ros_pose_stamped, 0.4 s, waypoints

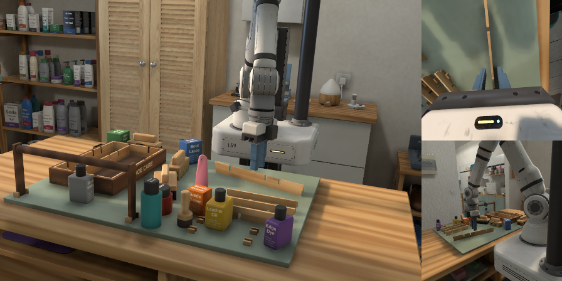R 432 102 68, 0 0 -100, -96 29 0, 25. Base. Camera 1525 320 440, -92 -30 -27, -32 95 5
pose: {position: {x: 0.4321, y: 0.1023, z: 0.0676}, orientation: {x: -0.597, y: 0.802, z: 0.001, w: 0.002}}
gripper: {position: 0.0253}
base: {forward: 0.0000, left: 0.0000, turn_left: 0.000}

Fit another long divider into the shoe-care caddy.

pose: {position: {x: 0.4319, y: 0.1023, z: 0.0367}, orientation: {x: -0.597, y: 0.802, z: 0.001, w: 0.002}}
